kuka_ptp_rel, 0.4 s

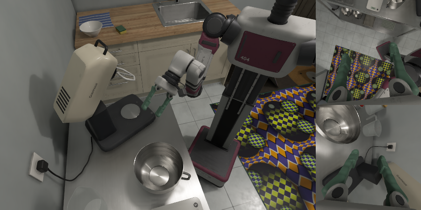R joints 29 2 132 -13 -110 -47, 500 -272 321, 77 -17 -61, 39 -63 67, 50. L joints 55 120 106 -47 105 21, 250 294 588, 42 -14 -90, -23 -97 4, 100. Torso joints 931. Camera 846 -19 878, -52 -34 -78, -52 85 -2

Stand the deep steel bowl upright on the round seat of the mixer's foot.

R: PTP_REL {A1 -1.07, A2 -4.53, A3 -5.41, A4 11.39, A5 0.10, A6 5.09}
L: PTP_REL {A1 -0.38, A2 0.61, A3 0.12, A4 0.39, A5 -0.51, A6 -0.25}
